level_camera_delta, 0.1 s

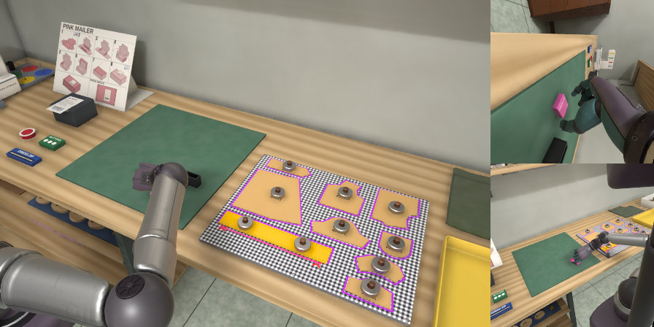R -266 701 798, 12 71 70, -99 0 17, 39, tips 15 9 125, 15 84 126, 6 43 75, -10 40 66, -22 39 59. Base. Camera 746, -1 61 79, 100 1 0

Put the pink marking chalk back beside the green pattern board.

R500510501500500500499t500500500i500500500m500500500r500500500l500500500
